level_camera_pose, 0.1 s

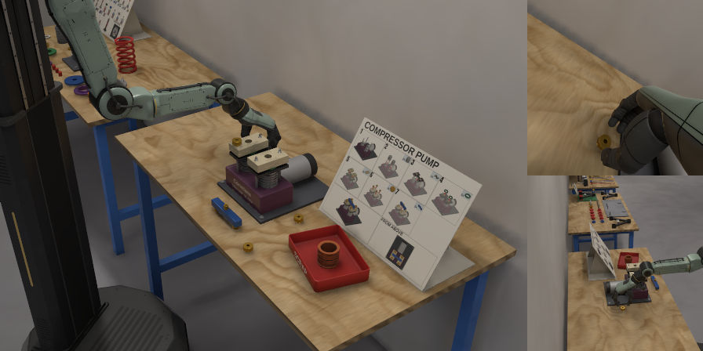R -19 1052 1820, 0 100 0, 94 0 34, 39, tips 19 27 149, 31 85 150, 8 85 150, -13 48 79. Base. Camera 1103, 0 54 84, 100 1 0
R495763705500600500594500534039t500500500i500500500m500500500r500500500 B500500500

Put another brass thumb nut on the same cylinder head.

Ri500501501
